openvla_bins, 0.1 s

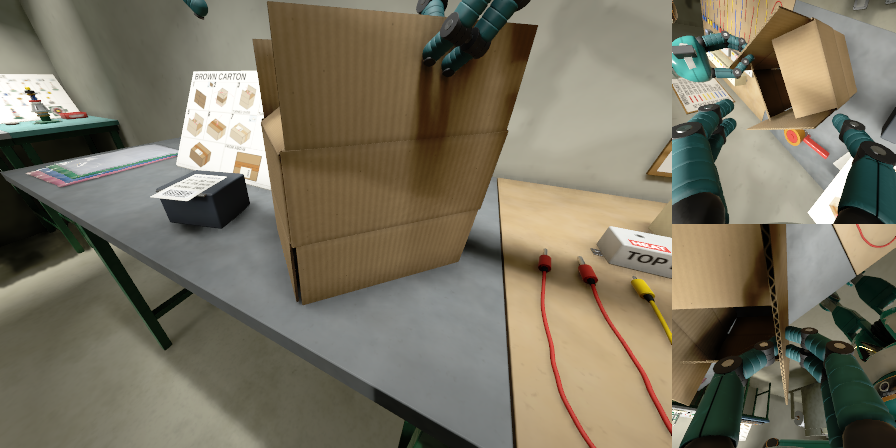R 91 -153 207, -32 85 42, 33 52 -79, 0, tips 0 -7 145, 12 7 146, -12 7 146. L -110 -280 233, 66 67 32, -74 51 45, 110, tips 0 64 146, 12 -62 147, -12 -63 147. Base. Head 7 32. Camera 251, 0 -85 -53

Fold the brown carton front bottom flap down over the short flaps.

127 129 127 129 130 129 1 128 128 128 128 128 128 128 128 128 128 128 128 128 128 128 223 128 128 128 128 128 128 128 128 128 128 128 128 128 128
